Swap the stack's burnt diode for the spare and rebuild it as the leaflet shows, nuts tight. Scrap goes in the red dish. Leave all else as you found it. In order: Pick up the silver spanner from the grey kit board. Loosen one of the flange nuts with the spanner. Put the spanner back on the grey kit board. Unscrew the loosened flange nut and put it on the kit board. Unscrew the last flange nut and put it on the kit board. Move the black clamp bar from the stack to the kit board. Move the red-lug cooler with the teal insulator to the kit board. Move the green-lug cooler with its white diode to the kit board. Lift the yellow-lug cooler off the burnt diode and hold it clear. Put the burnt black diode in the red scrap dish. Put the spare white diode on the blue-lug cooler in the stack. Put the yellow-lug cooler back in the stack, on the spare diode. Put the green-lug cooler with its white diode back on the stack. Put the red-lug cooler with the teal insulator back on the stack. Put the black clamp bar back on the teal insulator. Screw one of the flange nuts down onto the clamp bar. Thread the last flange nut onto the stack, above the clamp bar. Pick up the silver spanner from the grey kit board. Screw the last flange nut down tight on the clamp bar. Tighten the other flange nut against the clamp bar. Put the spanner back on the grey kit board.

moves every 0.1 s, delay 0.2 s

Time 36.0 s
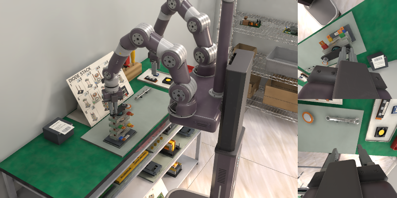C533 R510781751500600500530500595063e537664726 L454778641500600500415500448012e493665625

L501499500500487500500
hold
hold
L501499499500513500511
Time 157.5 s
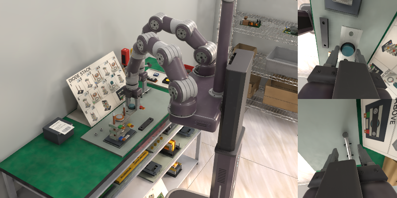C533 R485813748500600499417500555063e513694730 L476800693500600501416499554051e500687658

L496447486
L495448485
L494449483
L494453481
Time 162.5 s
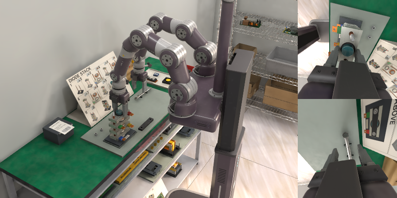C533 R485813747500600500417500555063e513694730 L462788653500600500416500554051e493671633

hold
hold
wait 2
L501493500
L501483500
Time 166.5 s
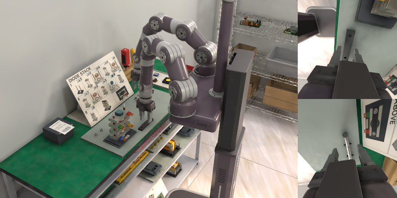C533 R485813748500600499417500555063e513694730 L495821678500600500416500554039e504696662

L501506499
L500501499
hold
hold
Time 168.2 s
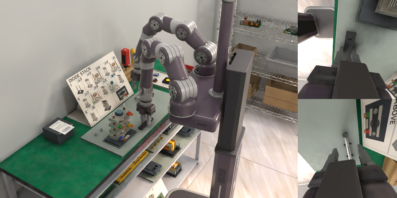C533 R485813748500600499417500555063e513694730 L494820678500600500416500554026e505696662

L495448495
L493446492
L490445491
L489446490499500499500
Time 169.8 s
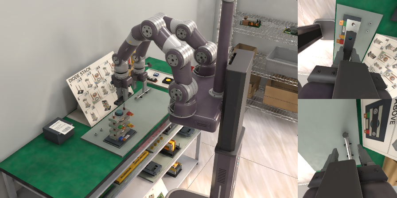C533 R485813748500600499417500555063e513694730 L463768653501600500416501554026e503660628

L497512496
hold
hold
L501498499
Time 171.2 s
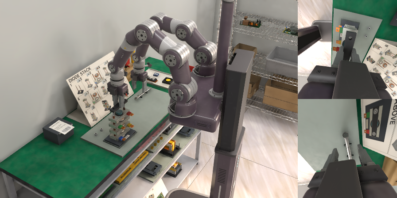C533 R485813747500600500417500555063e513694730 L460775651500600500416500554026e497664629

hold
L501498499
hold
L501500499
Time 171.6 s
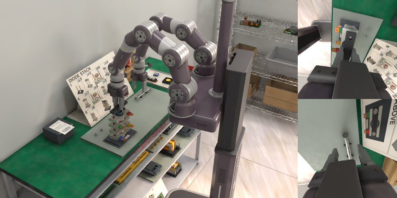C533 R485813747500600500417500555063e513694730 L460777651500600500416500554026e497665629

L501504499
L501509499
L501510499
L501508499
hold
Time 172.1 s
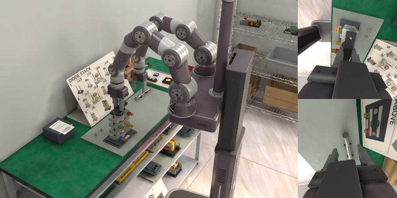C533 R485813748500600500417500555063e513694730 L460780651500600500416500554026e495667630

L501500499
hold
hold
L501500499500500500513
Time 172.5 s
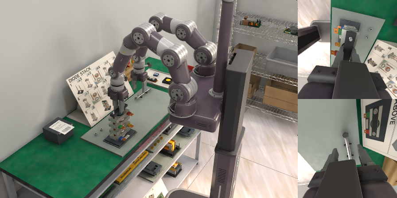C533 R485813747500600500417500555063e513694730 L460782651500600500416500554026e495667630

hold
hold
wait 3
L501494500
L501485500501498500500
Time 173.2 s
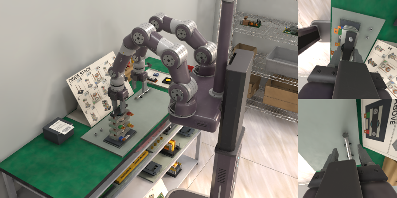C533 R485813748500600500417500555063e513694730 L460782651500600500416500554039e495667630

L499476500500496500500
L494469502500494500500
L490473505500494500500
L487485507500496500500
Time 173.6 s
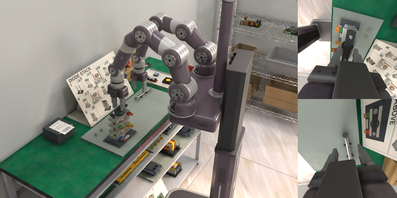C533 R485813747500600499417500555063e513694730 L460775651500600500414500550039e498663628

L485498508500497500500
L480505509500496500500
L477515511500494500500
L474527513500492500500
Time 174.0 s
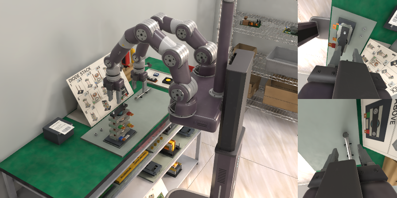C533 R485813748500600500417500555063e513694730 L453770655500600501410500544039e495664630

L474537513500491501500
L477541511500492501500
L483536508501494501500
L489526505501495501500
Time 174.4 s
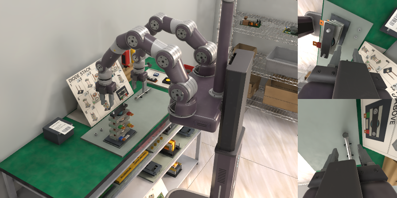C533 R485813748500600500417500555063e513694730 L442782660501600500406501534039e484678636

L492521503501496502500
L493522503501496502500
L492529504500495501500
L490538505500494500500
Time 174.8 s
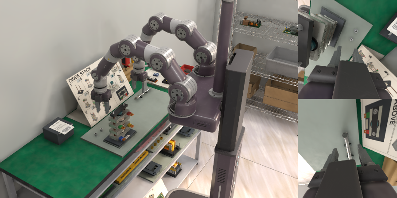C533 R485813747500600500417500555063e513693730 L437794663500600500404500527039e479688639

L492539504500494500500
L497531501501495501500
L500518500
hold
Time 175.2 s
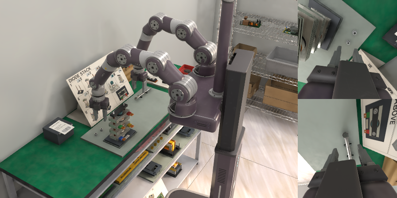C533 R484813748500600500417500555063e513694730 L433809665501600500402501519039e474701641

L501500499
hold
hold
hold
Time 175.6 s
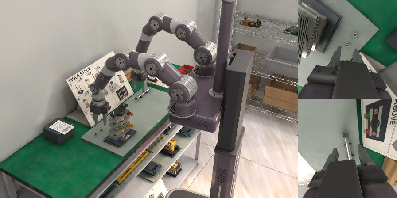C533 R485813747500600500417500555063e513694730 L433812664500600501402500518039e474703641

hold
hold
L501506500500499500486
L500514501
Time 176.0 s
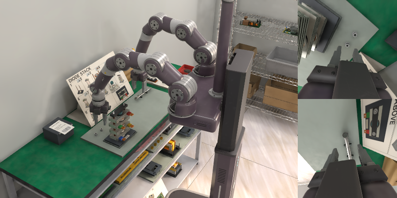C533 R485813748500600500417500555063e513694730 L433813665500600501402500518039e474703641

L500519501499499500500
L500520500
L501517499
L501512499
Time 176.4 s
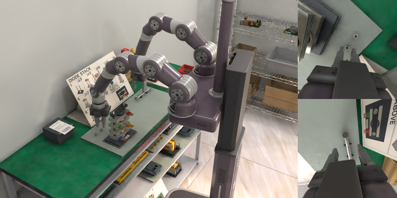C533 R485813748500600500417500555063e513694730 L433820665500600499401500516025e472710643

L501506499
hold
L501500499
hold
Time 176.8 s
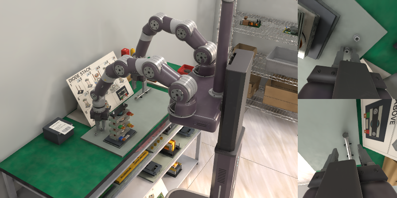C533 R485813748500600500417500555063e513694730 L433824665500600500401500516025e472713643

L501499499
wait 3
L501499499500501500475
hold
L501499498
hold
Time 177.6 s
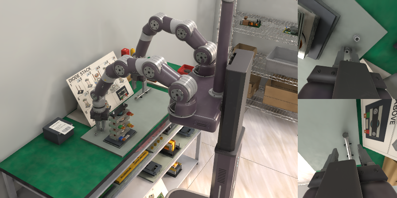C533 R485813748500600500417500555063e513694730 L433824665500600500401500517012e472713643

L501499499
hold
hold
L501489500500497500500
L502477499500494500500
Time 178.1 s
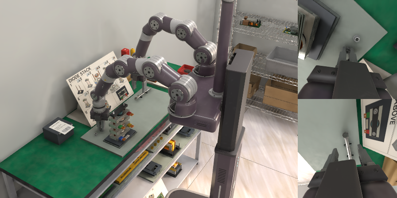C533 R485813748500600500417500555063e513694730 L433824665500600500401500517012e472713643

L505465499500490500500
L509456498500487500500
L516450497500485499500
L521448497500485499500
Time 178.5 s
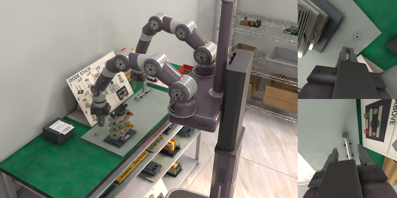C533 R485813748500600499417500555063e513694730 L435810665499600500400499503012e475700642

L524448497500484499500
L525448496499484499500
L525448496499484499500
L526449496499484499500
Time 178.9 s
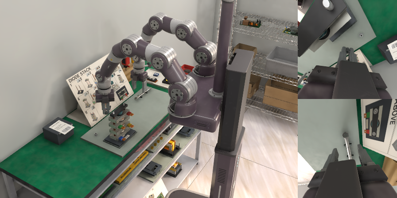C533 R485813748500600499417500555063e513694730 L444789663499600501402499481012e485680638

L528450496500483499500
L529452496500483499500
L530460495499485498500
L529472495499487498500
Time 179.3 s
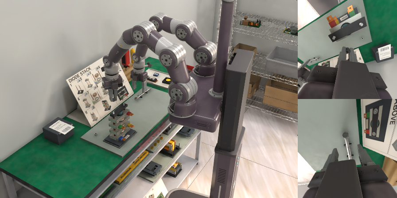C533 R485813748500600499417500555063e513694730 L455768662498600501410499457012e498663632

L523490496500489499500
L517505498500491499500
L510515498500492499500
L504519499500494500500
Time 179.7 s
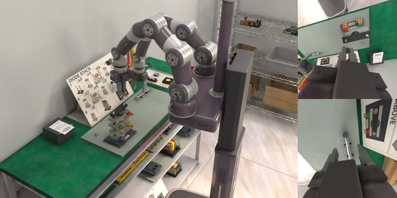C533 R485813747500600499417500555063e513694730 L465762661500600500418500443012e506658629

L502513499500496500500
hold
hold
hold
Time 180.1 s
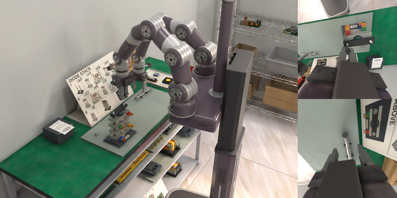C533 R484813748500600499417500555063e513694730 L466768661500600500422500438012e504660631

hold
hold
hold
L500506499
L500513498
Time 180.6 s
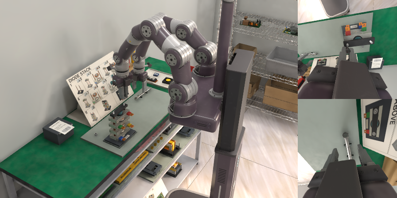C533 R485813748500600499417500555063e513694730 L466768661500600500422500438012e504660631

L501515498
L501513499500500501500
L501509499
L501505499
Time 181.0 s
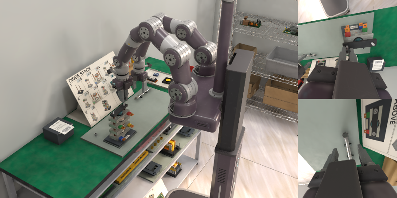C533 R485813748500600500417500555063e513694730 L466774661500600500422500438012e501663633

L501504499
L501504499
L501504498
hold
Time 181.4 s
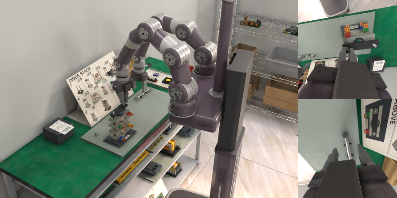C533 R485813748500600499417500555063e513694730 L466776661500600500422500438012e501664634

hold
hold
L501502498
L501504499500504500500
L501503498500523500500
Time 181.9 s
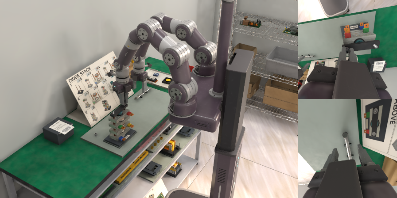C533 R485813748500600499417500555063e513694730 L466777661500600500422500438012e500665634

L501502498500544500500
L501502498500555500500
L501502498500557500500
L501502498500557500500
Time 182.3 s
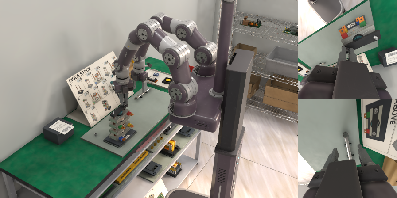C533 R485813748500600499417500555063e513694730 L466777661499600500401500487012e500665634

L500502498500557500500
L500502498500556500500
L500502498500556499500
L500502498500557499500
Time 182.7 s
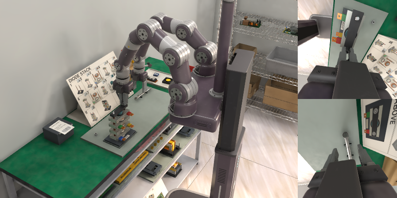C533 R485813748500600499417500555063e513694730 L466777661500600500423499564012e500665634

L500502498500557500500
L500502498500557500500
L500502498500557500500
L500502498500557500500
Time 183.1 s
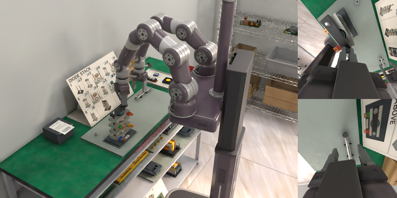C533 R485813748500600499417500555063e513694730 L466777661500600500496500600012e500665634

L500502499500557500500
L500502499500557500500
L500502499500557500500
L500502499500557500500
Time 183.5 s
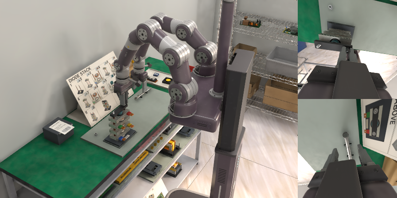C533 R485813747500600500417500555063e513694730 L466778661500600500571500570012e500665634

L500502499500556500500
L500502499500556499500
L500502499500557499500
L501502499501557500500
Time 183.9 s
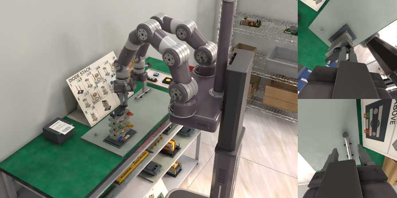C533 R485813748500600500417500555063e513694730 L466778660500600499600500495012e500665635

L501502499501557500500
L501502499500557500500
L501502499500557500500
L501502499500557500500
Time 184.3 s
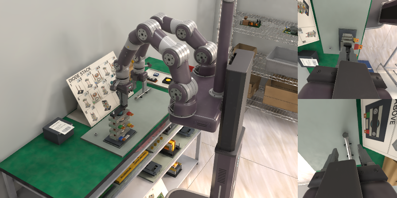C533 R485813748500600500417500555063e513694730 L466778661500600500563500422012e500665635

L501502499500557500500
L501502499500557500500
L501502498500553500500
L501502498500534500500
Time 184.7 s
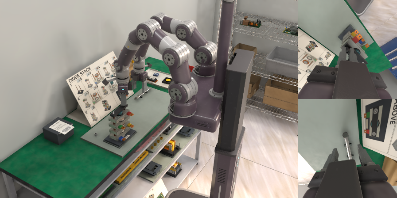C533 R485813748500600499417500555063e513694730 L466778661499600500485500401012e500665635

hold
hold
hold
L501502498500501499511
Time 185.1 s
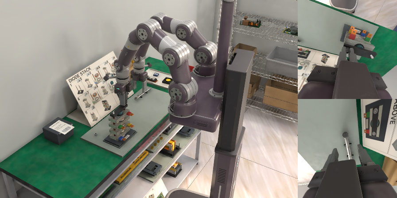C533 R485813748500600499417500555063e513694730 L466778661499600500456500410012e500665635

hold
L501501499500500500500
L501499499
L501498499500488500500
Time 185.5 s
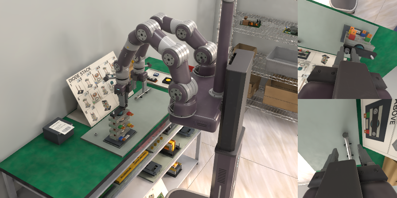C533 R484813748500600500417500555063e513694730 L466779660500600500456500410023e499666635

L501499499500467500500
L501499499500451501500
L501499499500446501500
L501499500500446500500
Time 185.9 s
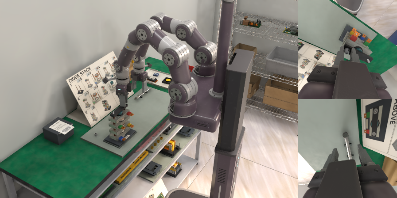C533 R485813748500600499417500555063e513694730 L466778660500600500496500400023e500665635

L500499500500446500500
L500499499500445500500
L501500499500445500500
L501500499499446500500
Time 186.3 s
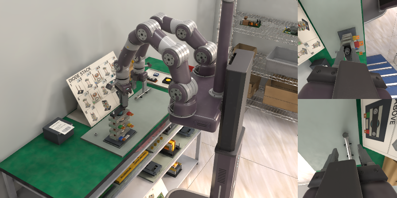C533 R485813748500600499417500555063e513694730 L466778661500600500570500428023e499665635

L501499499499446500500
L501499499500446500500
L501499499500446500500
L501499499500446500500
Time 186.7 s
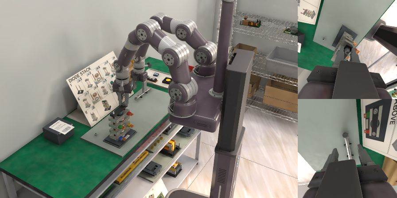C533 R485813748500600499417500555063e513694730 L466778661500600500600500500023e499665635

L501499499500446500500
L501499499500446500500
L501499499500445500500
L501499499500445500500
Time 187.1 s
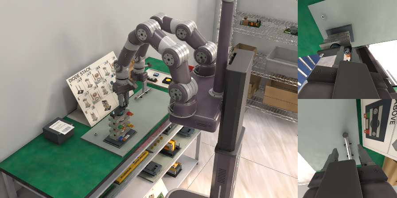C533 R485813748500600499417500555063e513694730 L466778660500600500569500572023e499665635

L501499499500446500500
L500499500500446500500
L500500500500446500500
L501500499500446500500
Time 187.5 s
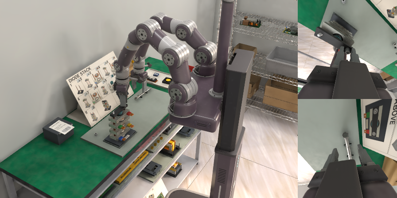C533 R485813748500600500417500555063e513694730 L466778661500600500495500600023e499665634

L501499499500446500500
L501499499500446500500
L501499499499446500500
L501499499499446500500
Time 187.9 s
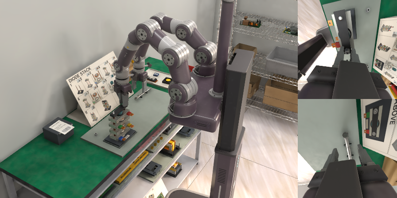C533 R485813748500600499417500555063e513694730 L466778661500600501425500566023e499665634

L500499499500446501500
L500499499500457501500
L501499499500479500500
L501499500500495500500
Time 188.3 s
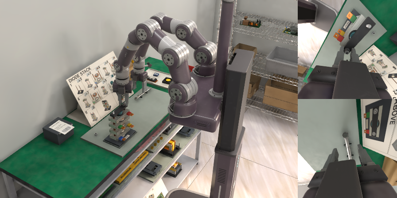C533 R485813748500600499417500555063e513694730 L466778660500600500400500498023e499665635

hold
hold
L501500499500500500477
hold
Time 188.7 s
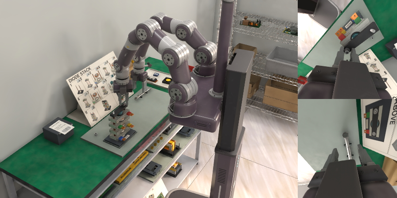C533 R485813748500600499417500555063e513694730 L466778661500600500400500493023e499665635

L501499499
hold
L500499499500512500500
L500499499501534500500
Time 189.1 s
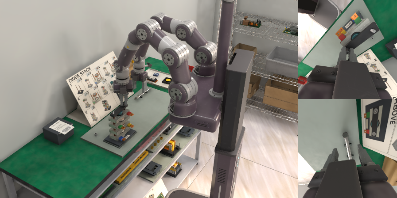C533 R485813748500600499417500555063e513694730 L466778661500600500400500493012e499665635

L501499499501549500500
L501499499501554500500
L501499499501554500500
L501499499501554500500
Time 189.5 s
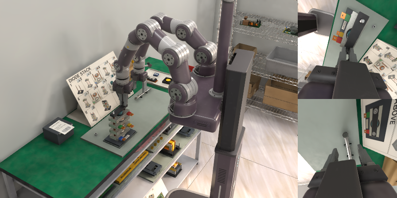C533 R485813748500600499417500555063e513694730 L466778661500600500415500553012e499665635

L501499499500554500500
L501499499500554500500
L501499499500554500500
L501499499500554500500
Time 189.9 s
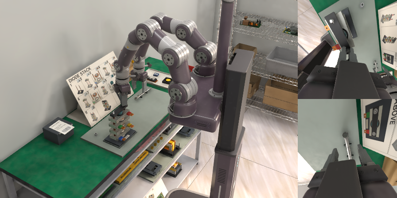C533 R485813748500600499417500555063e513694730 L466778661500600500479500598012e499665635

L501499498500554500500
L501499498500555499500
L501499498500555499500
L501499498500554500500
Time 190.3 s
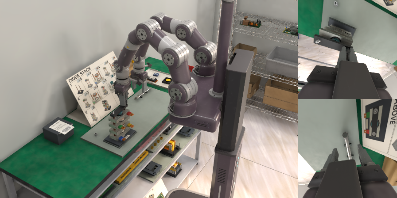C533 R485813748500600499417500555063e513694730 L466778661500600500556500583012e499665635

L501499498500554500500
L501499498500554500500
L501499498500554500500
L501499498500554500500
